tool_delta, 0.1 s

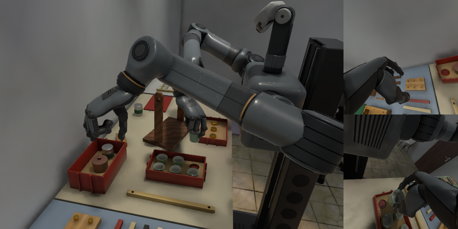R 98 466 768, 1 100 1, 54 1 -84, 21, tips 17 21 123, 26 73 125, 6 44 63, -14 43 56. L -146 331 514, 0 100 0, 96 0 29, 32, tips 16 -13 124, 26 -79 125, 6 -44 75, -13 -40 67. Base. Camera 636, 2 46 89, 100 -4 0

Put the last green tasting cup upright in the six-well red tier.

R501509549500500496485t502510498i499490498m500500501r500500500 L500500500500500500499t500500500i500500500m500500500r500500500 B500500500
